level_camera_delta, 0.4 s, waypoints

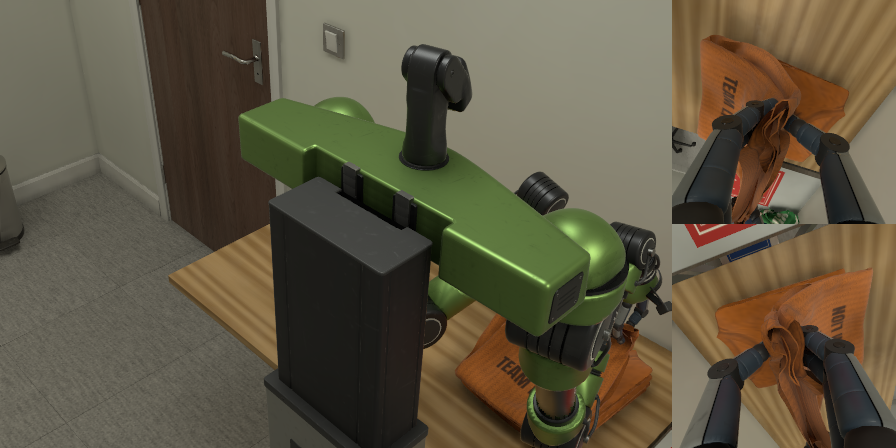R 561 1102 1189, -9 99 -6, -86 -11 -50, 2, tips 0 -11 145, 12 9 148, -12 9 148. L 425 1095 1353, -6 99 -9, 57 11 82, 2, tips 0 1 145, 12 -14 151, -12 -21 145. Base. Camera 2109, 0 58 82, 100 0 0

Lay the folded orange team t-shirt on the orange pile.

R559592545478500538498t500521489i500481491m500483492 L559596546465501524498t500482490i500529487m500505498 B500500500
